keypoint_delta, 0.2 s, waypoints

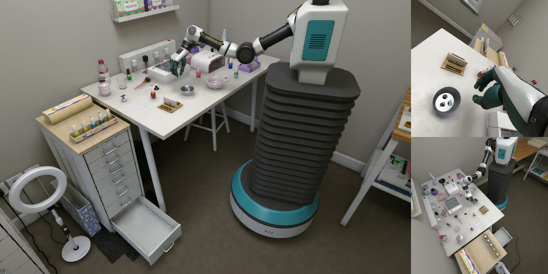R -148 596 1336, -8 99 -7, -75 -10 -65, 14, tips 15 32 125, 23 61 126, 7 61 125, -10 40 66, -22 39 59. Base. Camera 1456, 1 62 78, 100 -1 0

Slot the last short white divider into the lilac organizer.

R499500499504501503497500498t500500500m500500500r500500500l500500500 B506509555
